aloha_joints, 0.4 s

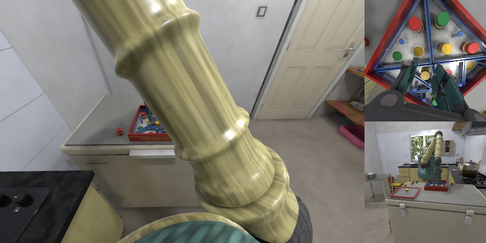R joints 149 -13 -25 117 35 -44 -22, 640 -343 938, 1 0 -100, -35 -94 0, 41. Torso joints 528. Base. Head -43 40. Camera 113 -58 1387, 57 -52 -64, -68 -74 0
[2.596, -0.229, -0.433, 2.034, 0.606, -0.760, -0.384, 0.36, 0.528, 0.000, 0.000, 0.000, -0.743, 0.696]

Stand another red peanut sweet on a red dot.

[2.636, -0.221, -0.260, 1.942, 0.448, -0.789, -0.229, 0.38, 0.528, 0.000, 0.000, 0.000, -0.742, 0.696]
